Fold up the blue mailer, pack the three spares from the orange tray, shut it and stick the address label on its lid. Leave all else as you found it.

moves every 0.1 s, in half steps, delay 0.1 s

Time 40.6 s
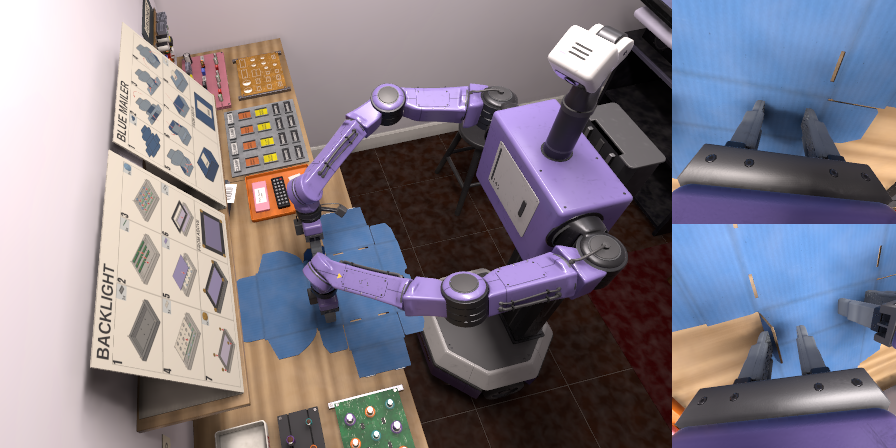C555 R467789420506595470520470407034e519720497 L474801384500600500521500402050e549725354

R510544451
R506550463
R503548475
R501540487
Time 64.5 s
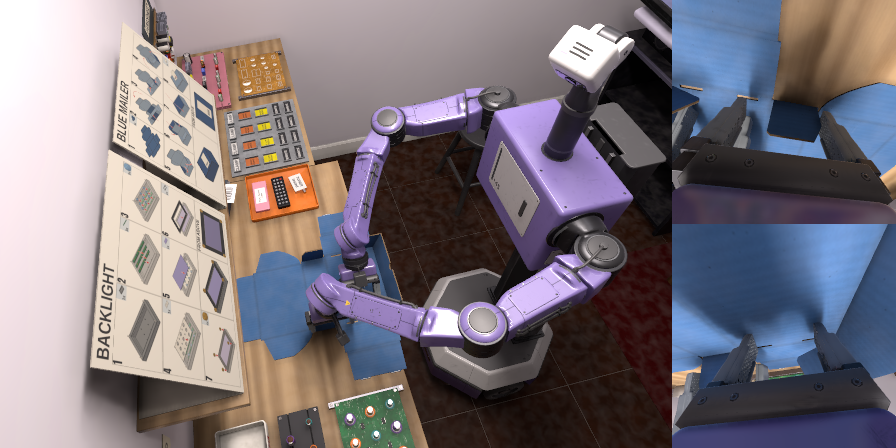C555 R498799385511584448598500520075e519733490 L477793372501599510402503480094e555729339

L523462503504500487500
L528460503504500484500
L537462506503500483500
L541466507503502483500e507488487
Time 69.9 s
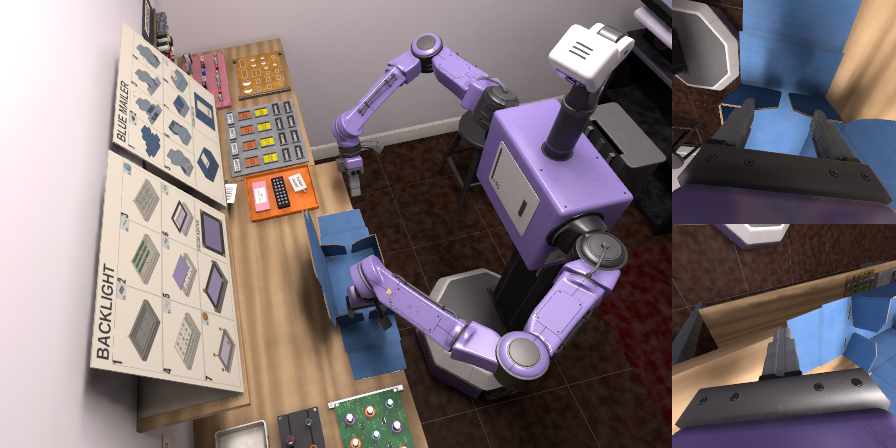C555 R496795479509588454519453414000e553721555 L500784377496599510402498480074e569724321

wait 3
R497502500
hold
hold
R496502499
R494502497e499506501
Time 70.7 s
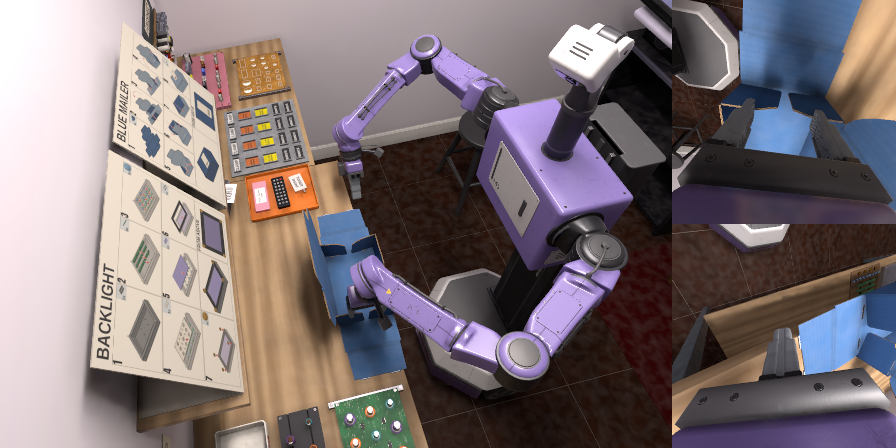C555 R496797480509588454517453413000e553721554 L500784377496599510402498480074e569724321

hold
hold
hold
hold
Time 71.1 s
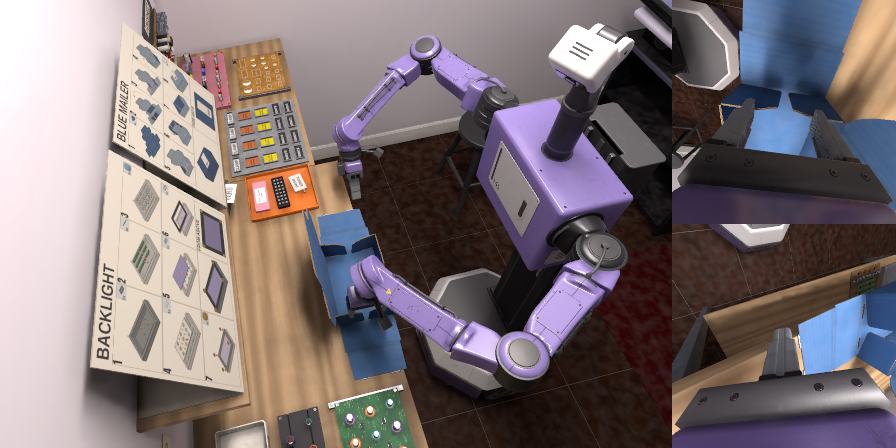C555 R496797480509588454517453413000e552722554 L500784377496599510402498480074e569724321

R500536483
R504564467
R506566458
R506542458
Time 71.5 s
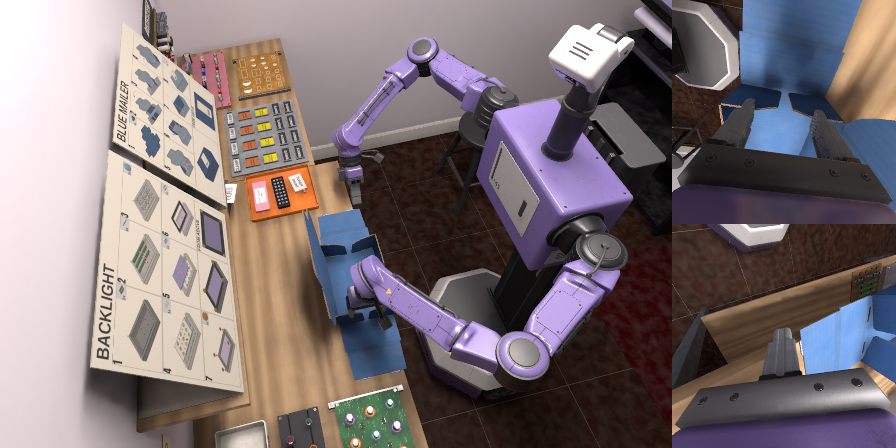C555 R497804476509588454517453413000e549723552 L500784377496599510402498480074e569724321

R504506467
R503476477
R501442482499504507500
R503418477497508514500
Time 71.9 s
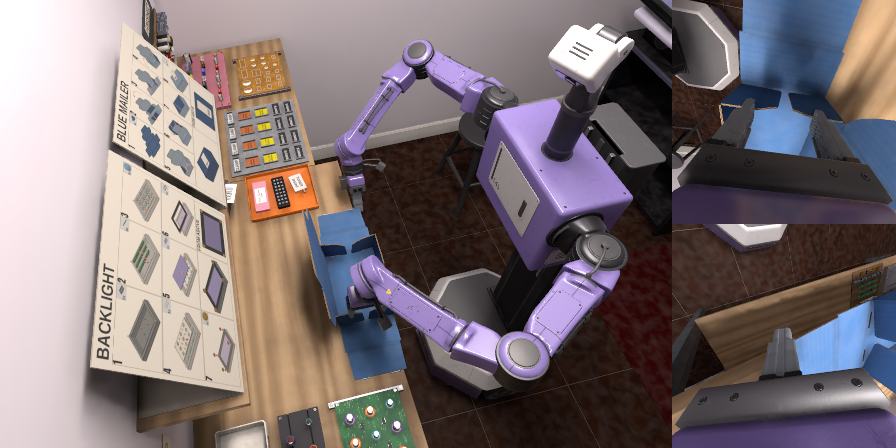C555 R498803472508588454517453413000e548722551 L500784377496599510402498480074e569724321

R504400465494514525500
R507392451492518534500 L500516494
R510392436492520540500
R513396422490522541500
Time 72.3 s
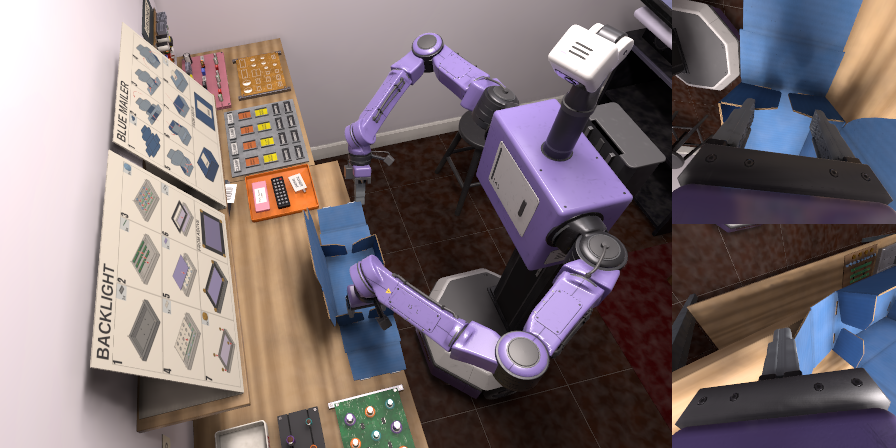C555 R499784465486586451517454413000e555720556 L500784377497599510402499480074e569724321

R517406409490522544500e503492500 L500516497
R518424408490522541500e486490492
R508468463493516530500e510508507
R494518528 L499516499
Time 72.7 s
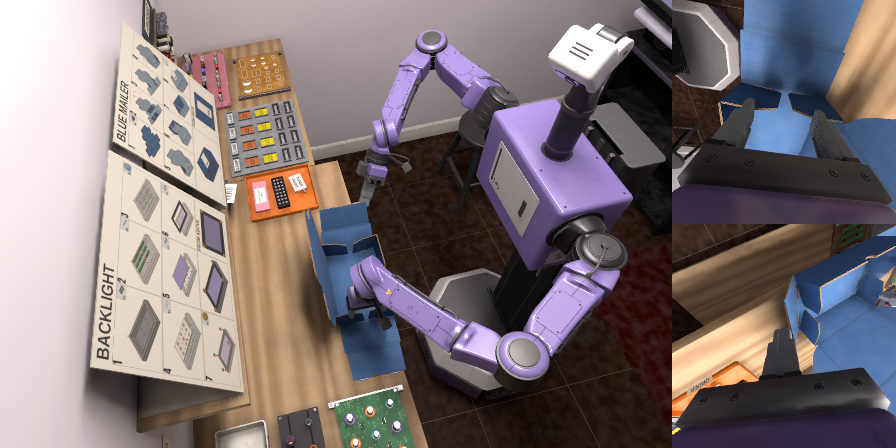C555 R502774454463579451517454413000e555718556 L500784376497599510402499480074e569724321

R483562579
R475586596 L499516501
R456586589499502504500
R434576575499504507500
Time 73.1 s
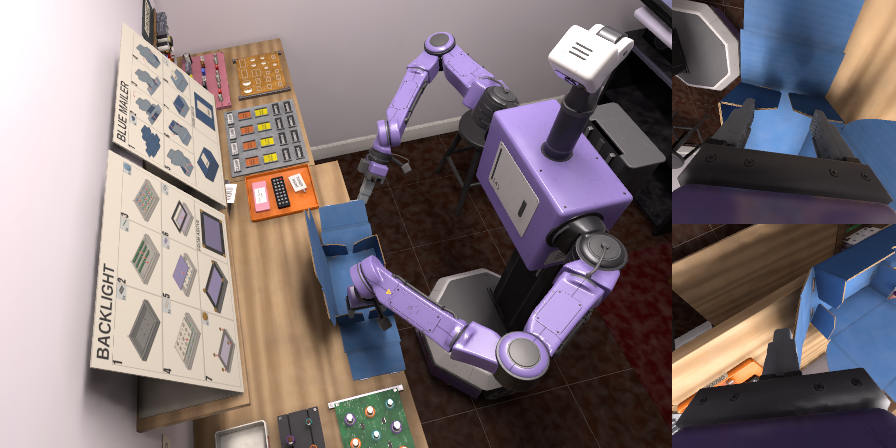C555 R498784467462578450517453413000e566724561 L500784377497599510402499480074e569724321

R412556545499506510500
R400540518499506510500
R394526496
R398516486499504507500
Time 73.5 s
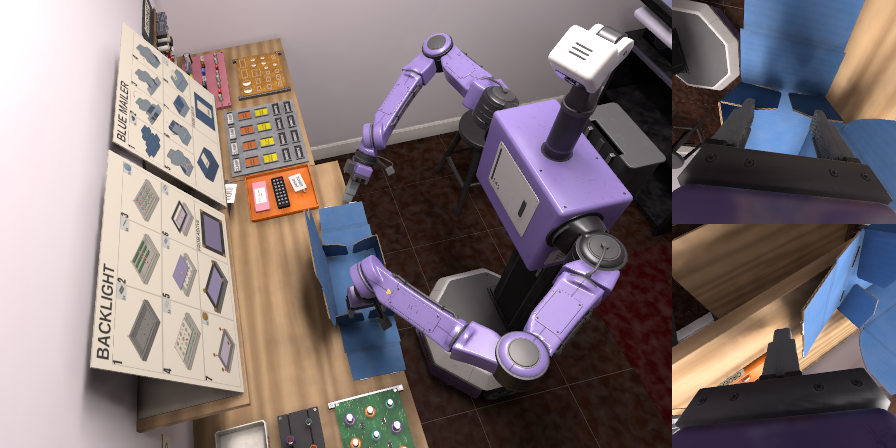C555 R484792472456575450517453414000e560723558 L500784377497599510402499480074e569724321

R426508486
hold
R483500494
hold
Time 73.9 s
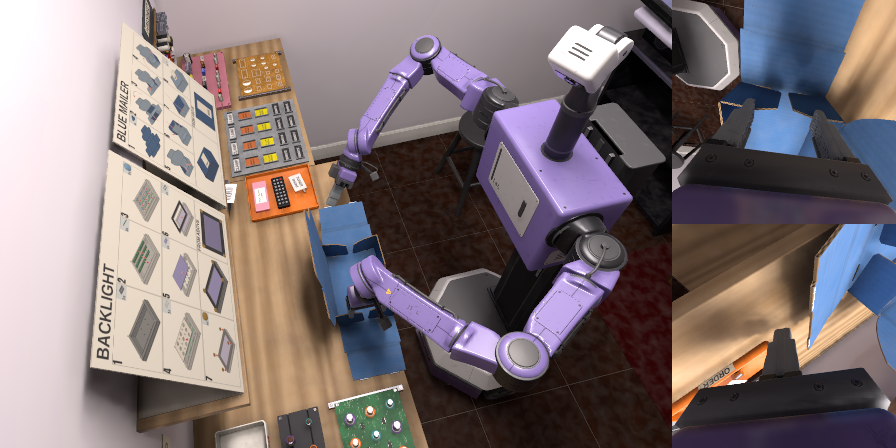C555 R475793470454574451517453414000e553721555 L500784377497599510402499480074e569724321

hold
hold
hold
R507496479500504503500
R517486460500506506500
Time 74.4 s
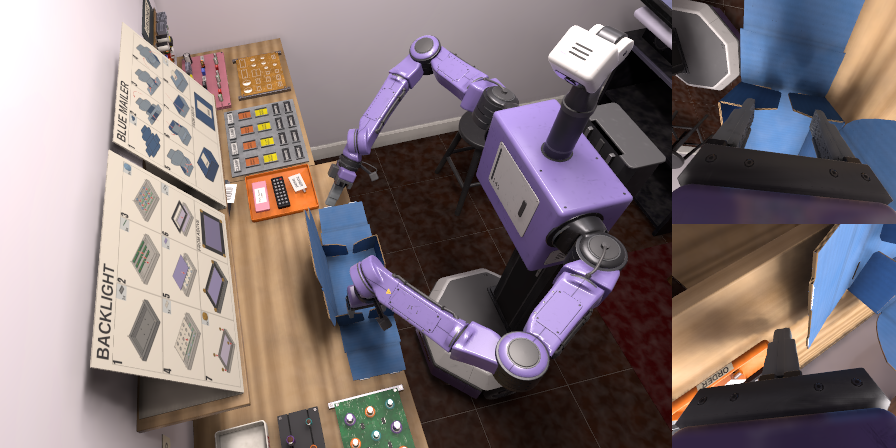C555 R475793470454574451517453413000e552721554 L500784377497599510402499480074e569724321

R520460449500506506500
R514436449
R511418441499502501500
R510414428e473480479
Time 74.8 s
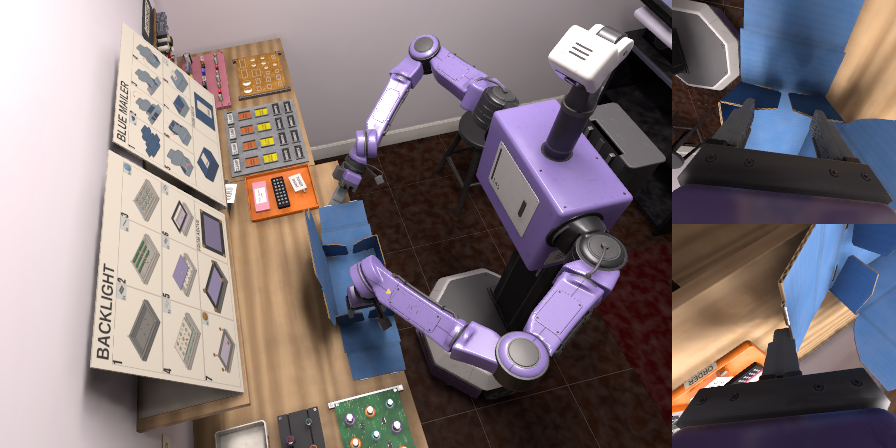C555 R478784462450572452516453413000e551719553 L500784377497599510402499480074e569724321

R513420414
R514432407
R513448414
R510466425500500500525
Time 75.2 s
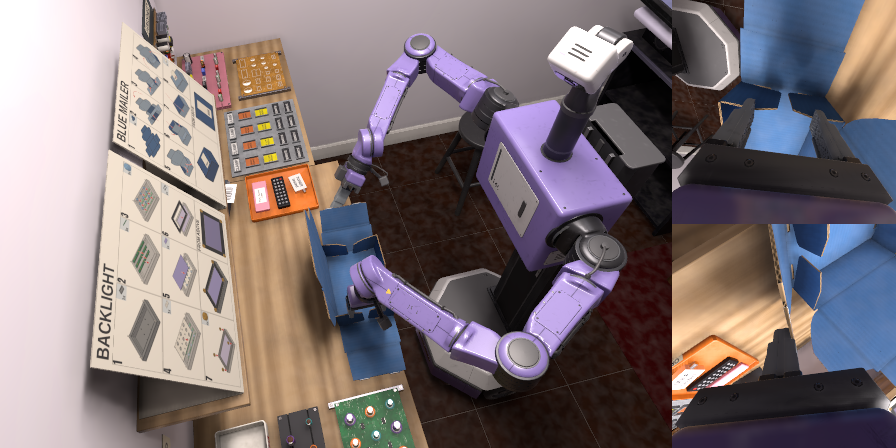C555 R481771447450572452516453413000e544715548 L500784377497599510402499480074e569724321

R507482442
R504494453500500500532
R504502456503500500500
R506508452507500501520e463494458
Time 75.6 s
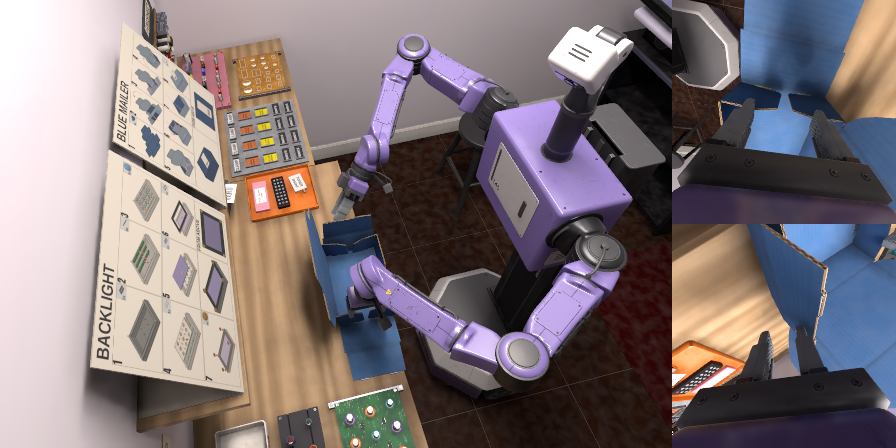C555 R482770440450572452516454413032e539712542 L500784377497599510402499480074e569724321

R506520452513500501500
R506530455516500501505
R504538462517500503500
R506542466517498503500
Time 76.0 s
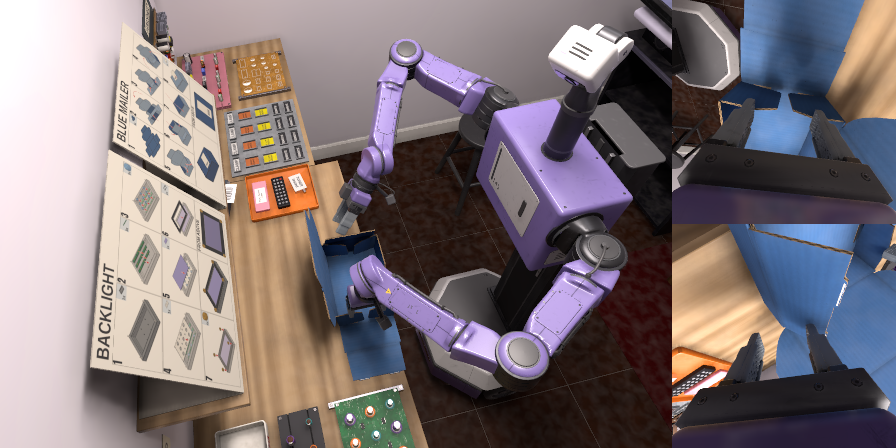C555 R483773432449575458516460410057e532711534 L500784377497599510402499480074e569724321

R504548470
R504556473508498500500
R503560480510500501500
R500560489516500501497
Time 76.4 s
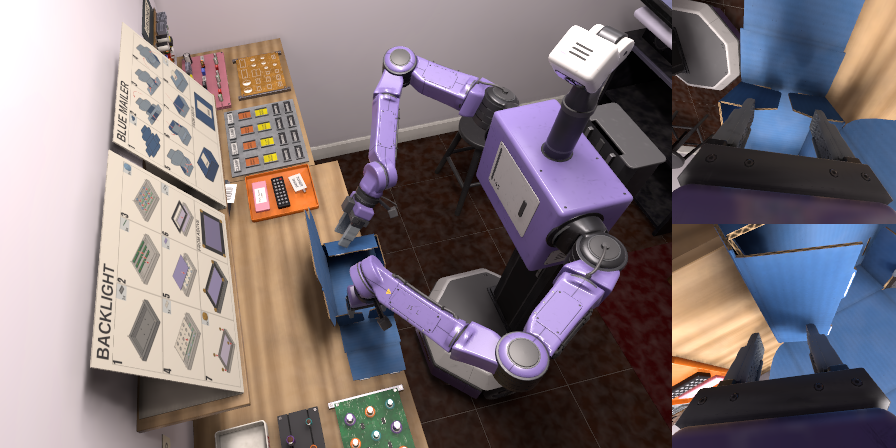C555 R484782428448577463517467407057e528712527 L500784377497599510402499480074e569724321

R499560496525500503500
R499556499534500506500
R497560503542500506500e472502426
R497566506548500506492e472504418
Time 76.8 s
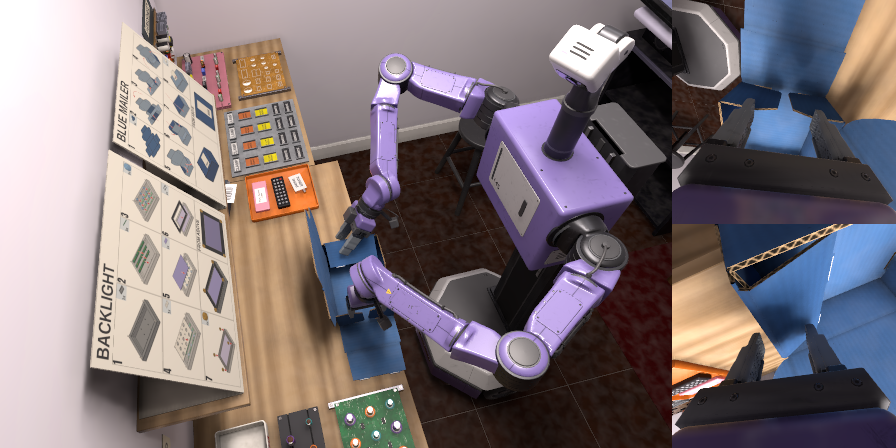C555 R484788427445580474518480404054e524712518 L500784377497599510402499480074e569724321

R493558510548500506500e476502417
R494540511544500507495e483496429
R496526513534500506500
R494518514527500504492
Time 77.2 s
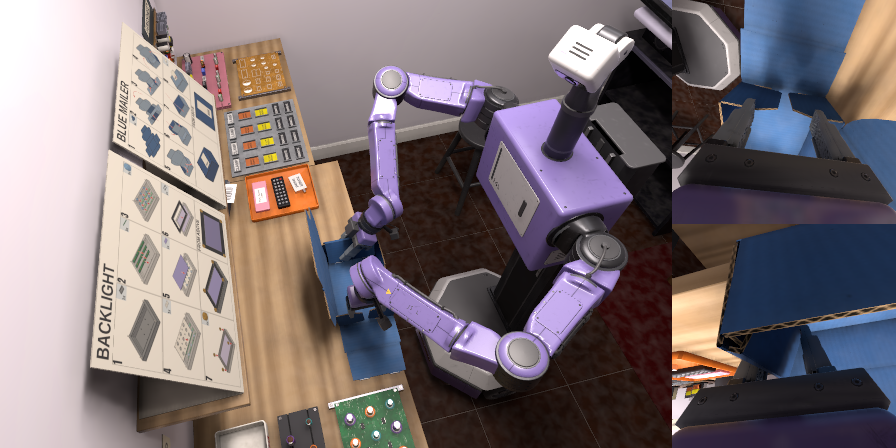C555 R484796429442582494518505402042e521712506 L500784377497599510402499480074e569724321

R494510514518500501500
R494508514513500501490
R494508511507500501484
R496508507504500501490
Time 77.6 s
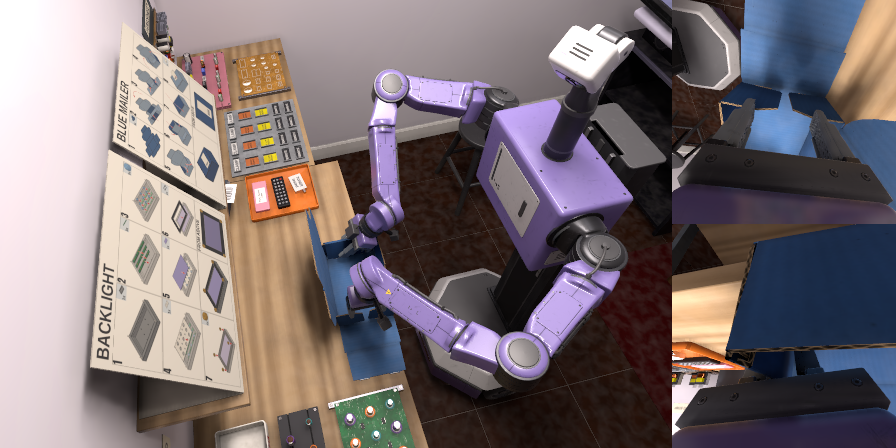C555 R483797430442581500518513403024e520712504 L500784377497599510402499480074e569724321

R496510507503502500490
R496510507503502500490
R494512506504502501490
R494514503504500501490
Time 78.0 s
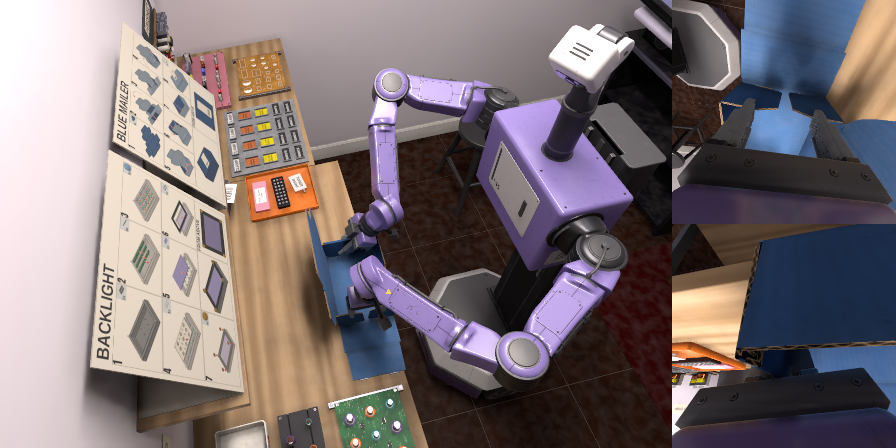C555 R483797431442581499518512402018e521712505 L500784377497599510402499480074e569724321

R496516501
R496520501
R496526501 L497516497
R496530501507502501510
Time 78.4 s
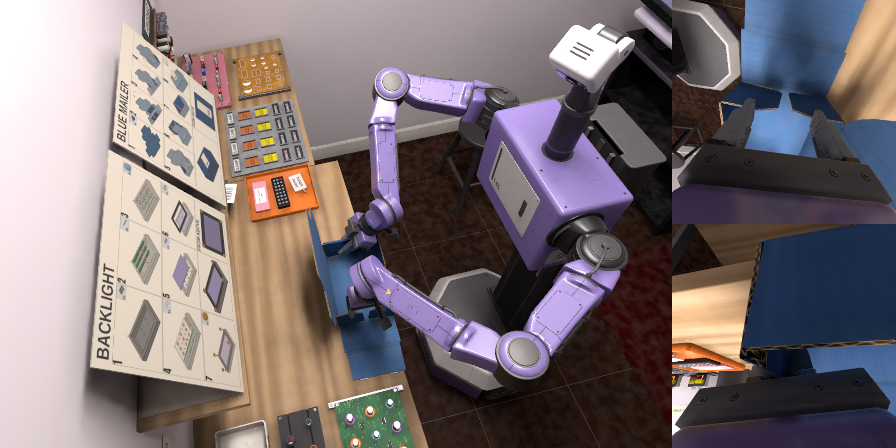C555 R483797431442581497519510402017e521712506 L500784377497599510402499480074e568724321

R496534501 L497516497
R496532501
R494530500
R494530500
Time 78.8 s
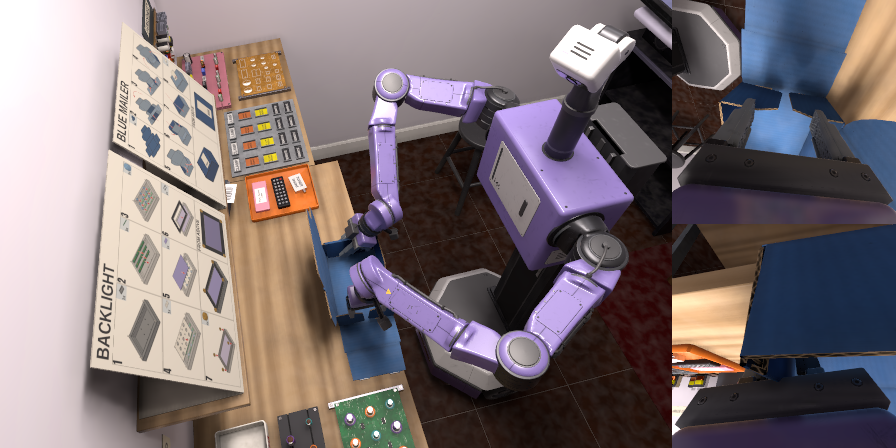C555 R484798431443582499519512403027e520712505 L500784377497599510402499480074e568724321

R494530500503502506491
hold
hold
hold
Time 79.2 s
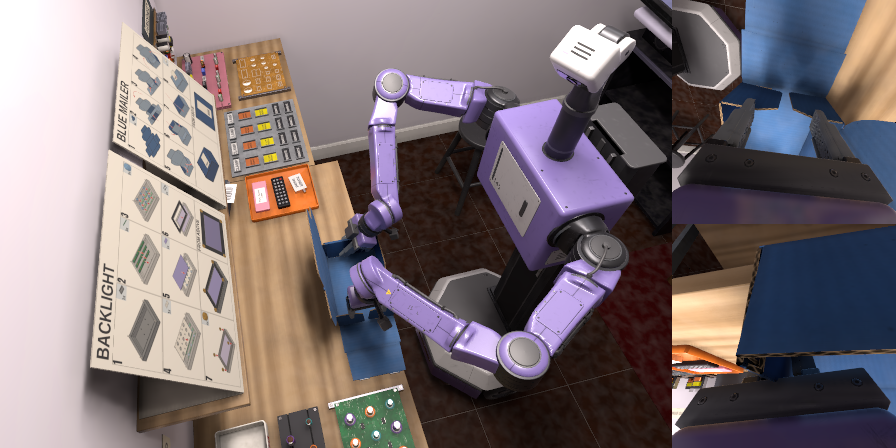C555 R484798431444583498520511403021e520712505 L500784376497599510402499480074e569724321

L497516500
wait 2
R492518506506504506496
R493508507506504506490
R492504506
R494504503506500506491
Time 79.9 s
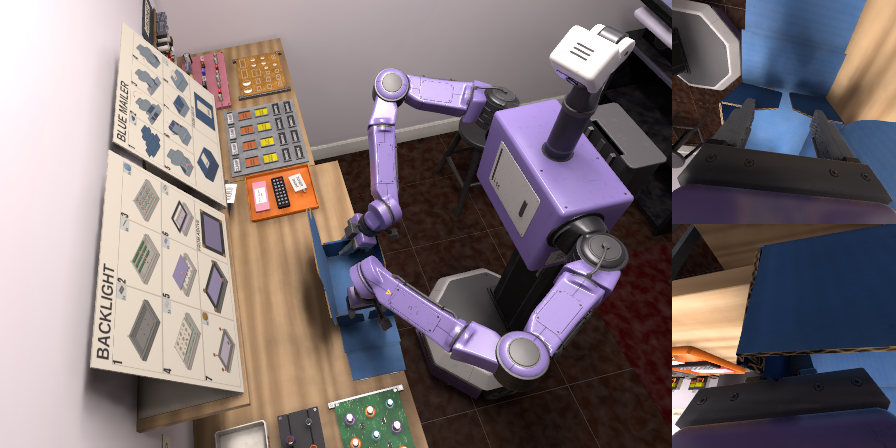C555 R484798431444583499518511402017e521712505 L500784376497599510402499480073e569724321

R493502501504500507500
R493504501e497508494
R493506501
R493510501
R493516501
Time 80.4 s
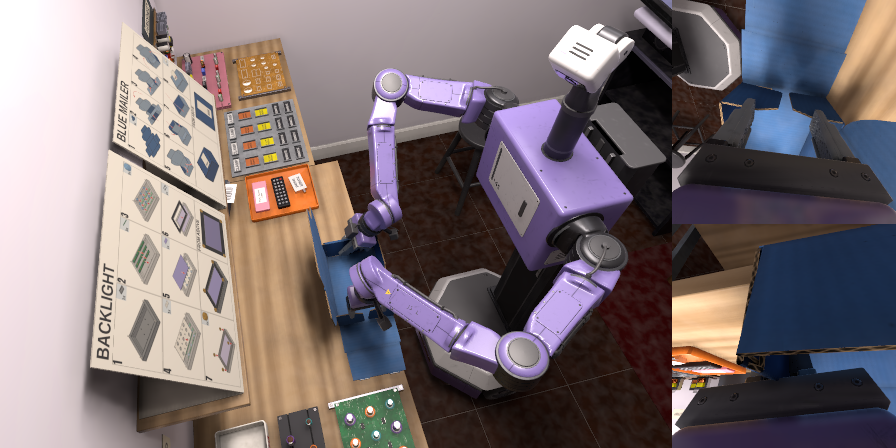C555 R484798431444583499518511402017e520712505 L500784377497599510402499480073e569724321

R493522501507500507510
R494524503
R494526503
R494528500503500506500 L497516497
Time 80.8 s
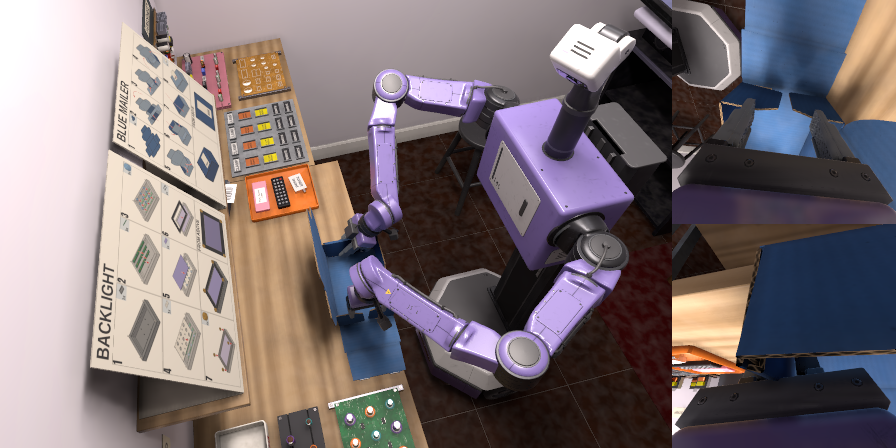C555 R484798431443582500518512402027e520712504 L500784377497599510402499480073e568724321

hold
R494528500501500507492
hold
R494526500501500507500
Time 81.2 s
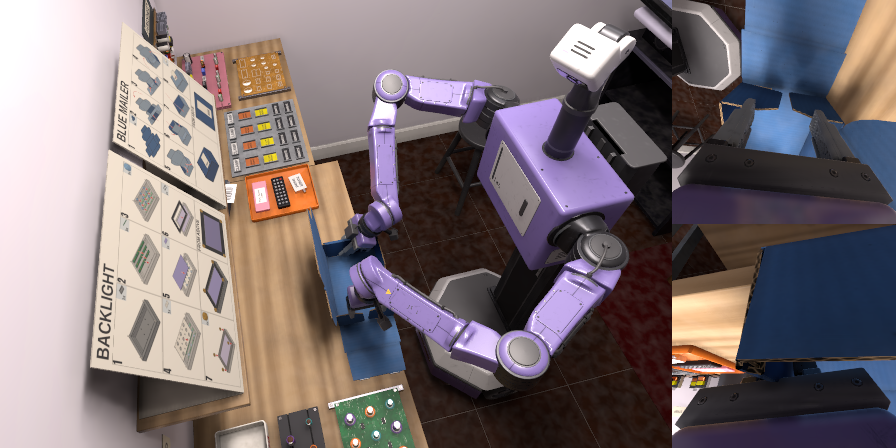C555 R484798431444583500518513403019e520713504 L500784376497599510402499480073e568724321

R494526500501500507497
hold
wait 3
R494522500 L499486496
R493518501503500506494 L497462489500496500495
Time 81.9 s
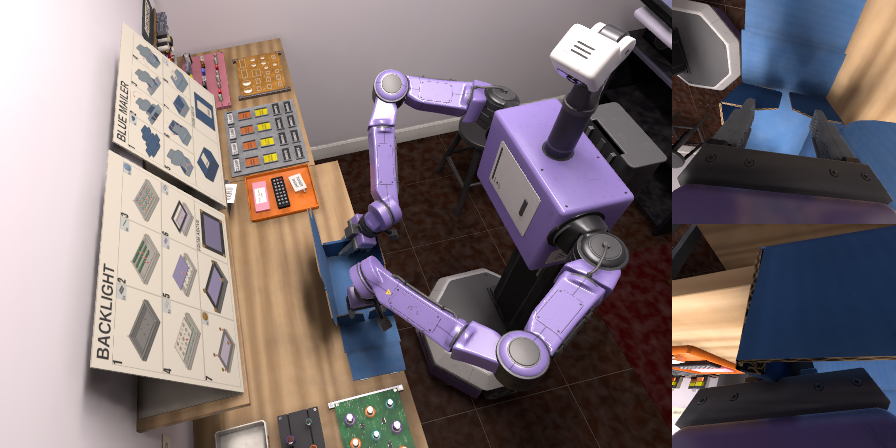C555 R484798431444583500519512403018e520712504 L500784376497599510402499480073e569724321

R493514501 L487458476503474503500e513482487
R493510501 L476470459504450507493
R493508501 L469490449507432510500
R493508501504500507500 L465498442508424511493
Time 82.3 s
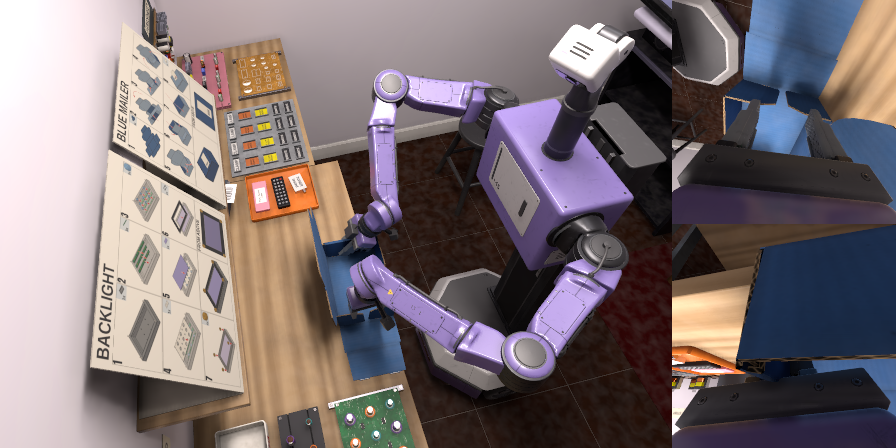C555 R484798431444583500518512402018e520712505 L499778372494599511407498465062e572721318

L465500442508420511500e528494477
L466500441508418511493e527500479
L466500441508418511500
L466502441507420513494
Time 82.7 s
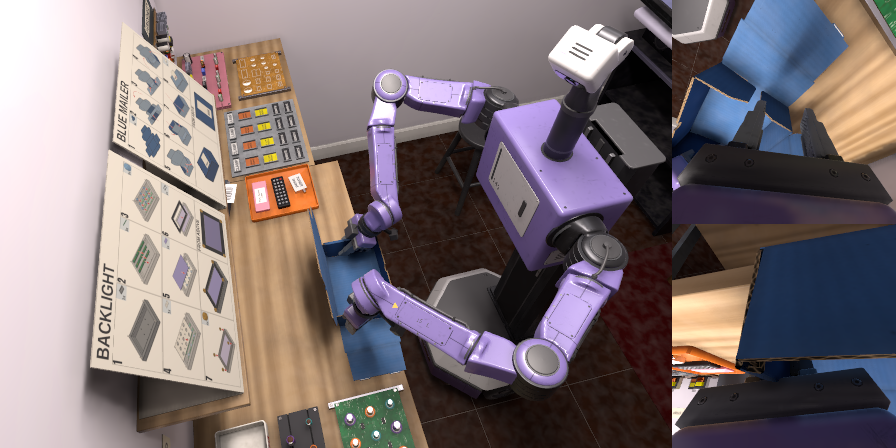C555 R484798431444583499518512402018e520712505 L493778363482598510432495427048e576720315

L465502442507420513500
L465502442507420513493e510496493
L467504445508420511500e508498494
L469510446508420511495e501500499
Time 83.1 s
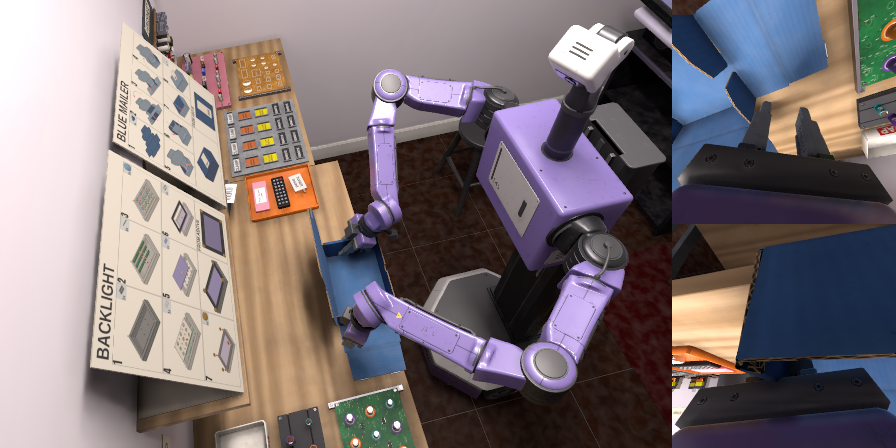C555 R484798431444583499518512402018e520712505 L488778354472596504471495404035e578719313

L470522450508426511500e500500500
L470540453507434510500e493510504
L475580463504454507500e487526507
Re497504489 L480612477e483542511
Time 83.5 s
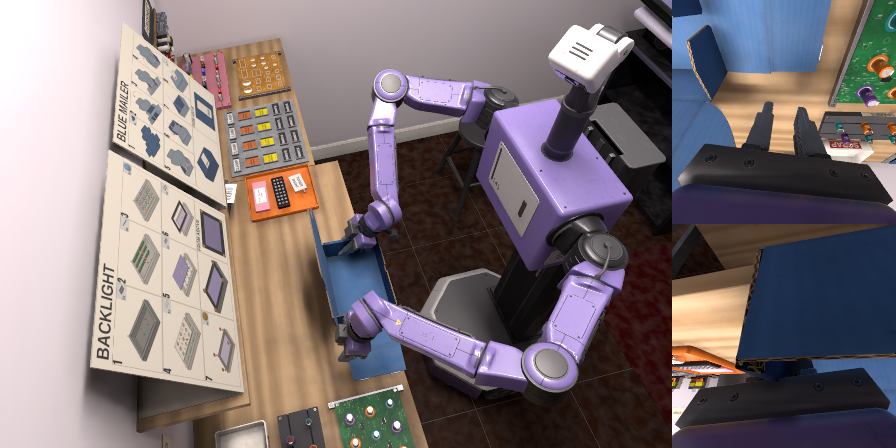C555 R484798431444583499518512402018e520712505 L483782345467594496511499401030e577721314

L489612489e487544510
L494588497
L499556499
L497532500
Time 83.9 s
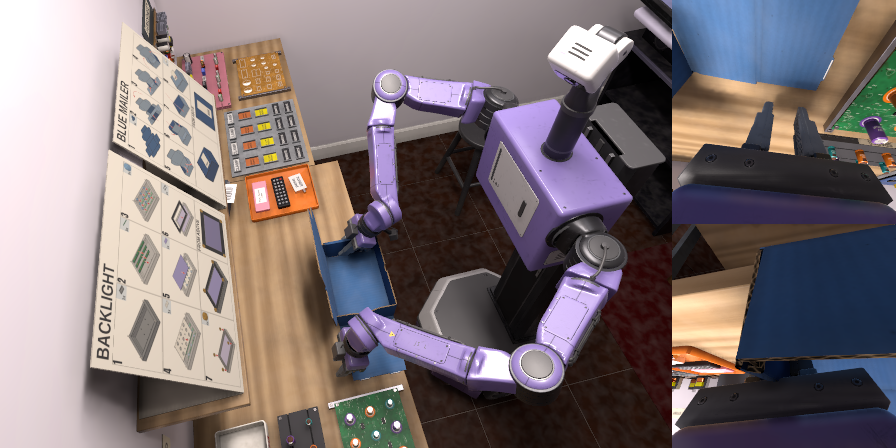C555 R484798431444583499518512402018e520713505 L482798343466594494519500402030e575726315

hold
L497508500
hold
hold
